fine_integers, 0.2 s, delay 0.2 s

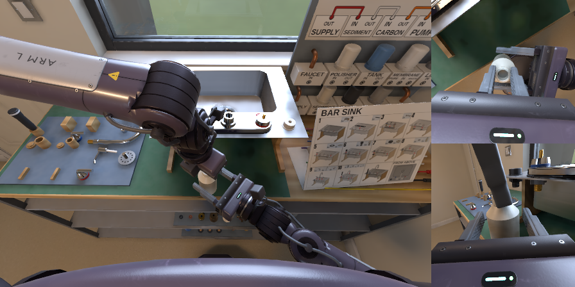R 366 26 173, 60 80 0, 80 -60 0, 68. L 365 21 216, 16 -13 -98, -60 -80 0, 25. Base. Head 0 53. Camera 128 -1 647, 60 0 -80, 0 -100 0
36550,2613,17319,-16712,-8275,-16624,6799,36523,2107,21574,28965,-9706,3044,2514,0,0,0,6,9248

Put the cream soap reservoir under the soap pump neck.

36558,2590,17229,-16659,-8302,-16690,1566,36525,2086,21579,28969,-9708,3040,0,-5,-2,0,9,9239
